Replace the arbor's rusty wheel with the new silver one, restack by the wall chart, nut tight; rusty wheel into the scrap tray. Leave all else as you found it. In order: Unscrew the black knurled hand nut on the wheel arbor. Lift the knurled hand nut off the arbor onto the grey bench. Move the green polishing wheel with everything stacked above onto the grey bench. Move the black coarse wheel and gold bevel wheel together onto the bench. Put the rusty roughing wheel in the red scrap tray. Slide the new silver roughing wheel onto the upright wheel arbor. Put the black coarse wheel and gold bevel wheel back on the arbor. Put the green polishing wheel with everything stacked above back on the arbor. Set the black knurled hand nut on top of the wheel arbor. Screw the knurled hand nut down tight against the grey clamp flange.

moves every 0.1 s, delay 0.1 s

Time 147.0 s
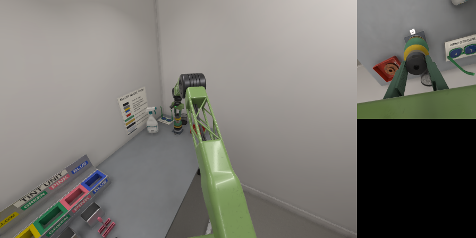C533 R499667515500600500424500565041e519553413 E493533

R499500499500539500500
R499500499500539500500
R499500499500540500500
R499500499500540500500
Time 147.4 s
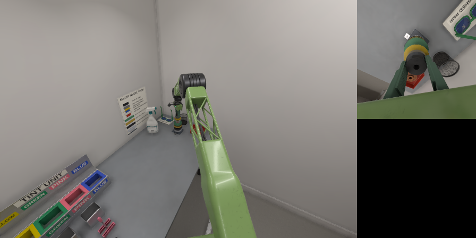C533 R499667515500600500475500597041e519553413 E493533

R499500499500540500500
R499500499500540500500
R499500499500539500500
R499500499500539500500
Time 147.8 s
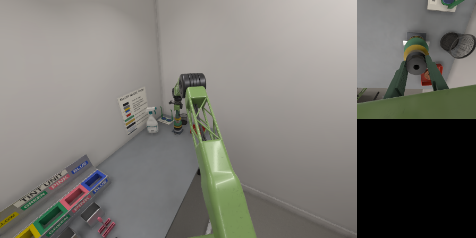C533 R499667515500600500528500596041e519553413 E493533

R499500499500540500500
R499500500500540500500
R499500500500539500500
R499500500500534500500
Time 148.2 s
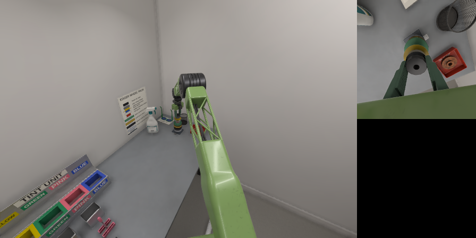C533 R499667515500600500582500557041e519553413 E493533

R499500500500519500500
R499500500500506500500
hold
hold
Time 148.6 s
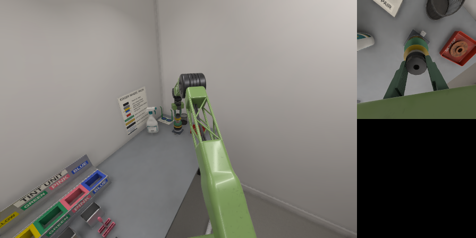C533 R499667515500600500594500535041e519553413 E493533

R499500500500488500510
R499500500500476500500
R499500500500468500500
R500501499500463500500
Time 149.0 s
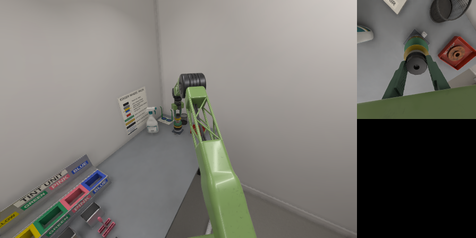C533 R499667515500600500583500556051e519553413 E493533

R500500500500460500500
R500500500500460500500
R500501500500461500500
R500500500500461500500
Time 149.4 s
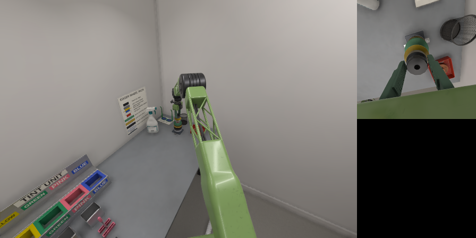C533 R499667515500600500537500593051e519553413 E493533

R500499500500460500500
R500500500500460500500
R500500500500461500500
R500500500500461500500
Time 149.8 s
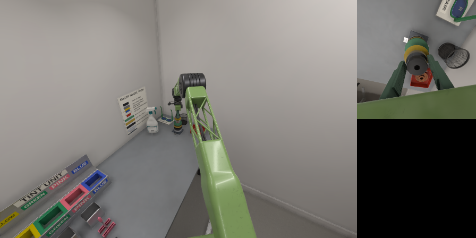C533 R499667515500600500477500597051e519553413 E493533

R500500500500460500500
R500500500500460500500
R500500500500461500500
R500500500500461500500
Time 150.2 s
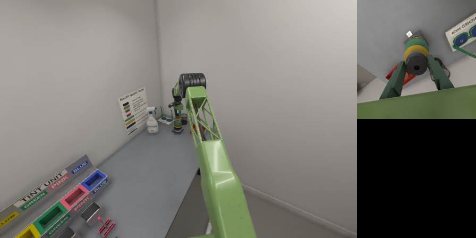C533 R499667515500600500426500567051e519553413 E493533

R500500500500460500500
R500500500500460499500
R500500500500461499500
R500500500500461500500
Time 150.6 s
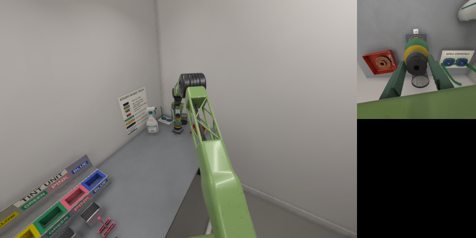C533 R499667515500600500401500513051e518553413 E493533

R501500500500460500500
R500500500500460500500
R499500500500461500500
R500500500500461500500
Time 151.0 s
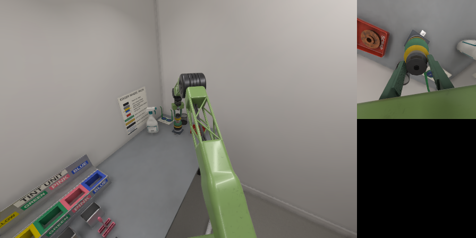C533 R499667515500600500411500454051e519553413 E493533

R500500500500461500500
R500500500500460500500
R500500500500460500500
R500500500500461500500
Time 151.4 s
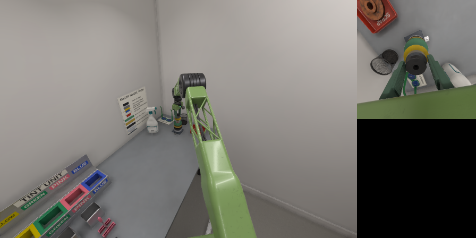C533 R499667515500600500454500411051e519553413 E493533

R500500500500461500500
R500500500500460500500
R500500500500460499500
R500500500500461499500
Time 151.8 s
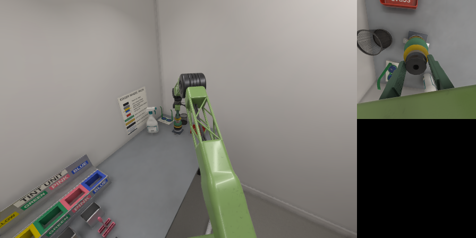C533 R499667515500600500513500401051e519553413 E493533

R500500500500461500500
R500500500500460500500
R500500500500460500500
R500500500500461500500
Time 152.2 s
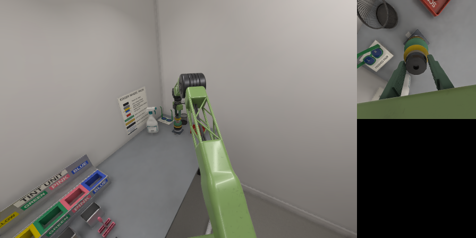C533 R499667515500600500567500426051e518553413 E493533

R501500500500461500500
R500500500500461500500
R499500500500468500500
R500500500500478500460
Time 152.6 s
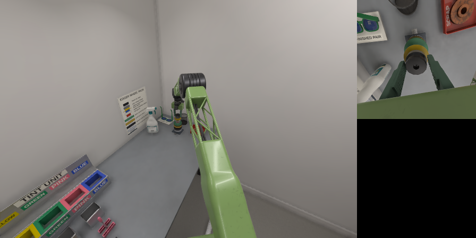C533 R499667515500600500597500475051e519553413 E493533

R500500500500492500460
R500500500500505500460
R500500500500518500490
R500500500500531500490
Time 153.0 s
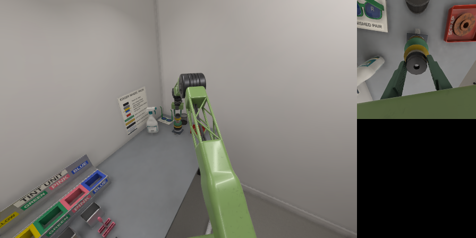C533 R499667515500600500598500480048e519553413 E493533

R500500500500538500490
R501501500500540500460
R500501501500540500490
R501501500499540500490
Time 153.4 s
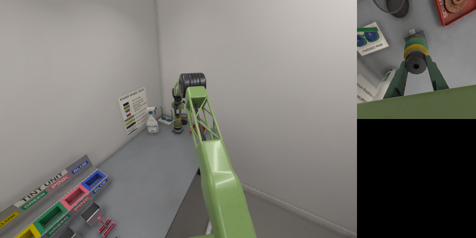C533 R499667515500600501572501431042e519553413 E493533

R501501500499540500490
R501501500500539500500
R501501500499539500500
R501501499499540500500
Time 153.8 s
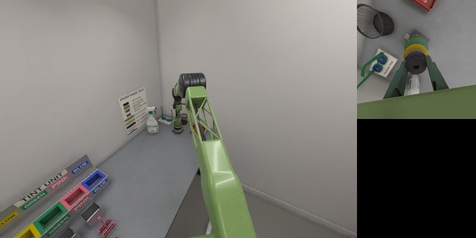C533 R499667515500600501527501404041e519553413 E493533

R501501499500540500500
R501501499499539500500
R501501499499539500500
R501501499500540500500
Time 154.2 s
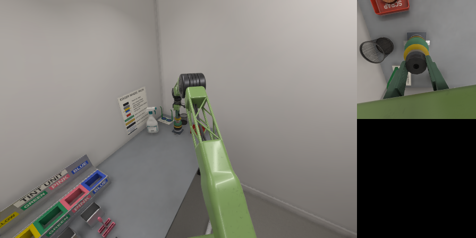C533 R499667515500600501461501408041e518553413 E493533

R501501498500540500500
R501501498500540501500
R501501498500539501500
R501501498500539501500
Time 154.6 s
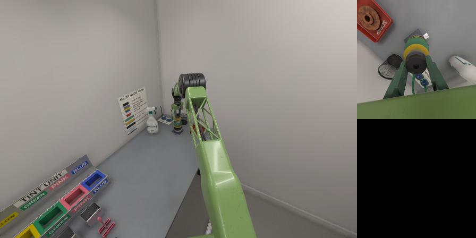C533 R499667515500600500415501447041e518553413 E493533

R500501498500540501500
R500501498500540501500
R500501497500539501500
R500501497500539501500
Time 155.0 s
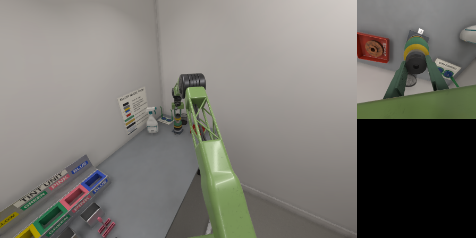C533 R499667516501600500400501504041e519554413 E493533

R500501497500540501500
R499501498500540501500
R499501498500539501500
R499501498500539501500
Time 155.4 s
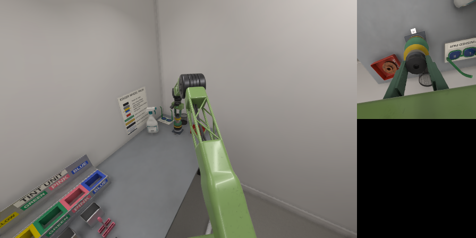C533 R499667515500600500416500554041e519554413 E493533

R499501498501540500500
R498501498501540500500
R498501498501540500500
R498501499501540500500
